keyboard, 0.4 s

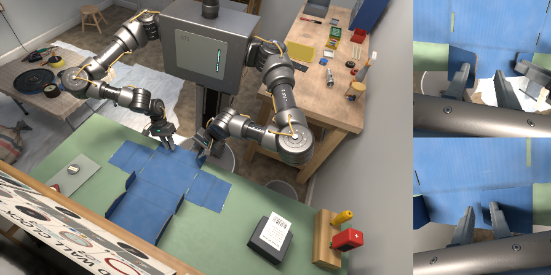R -126 893 622, 31 88 -35, -86 42 30, 25. L -1 844 565, -44 90 2, -80 -40 45, 39. Base. Camera 922, 4 79 61, 100 -5 0

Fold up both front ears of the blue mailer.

L> a18 f31 w8 k1 x13
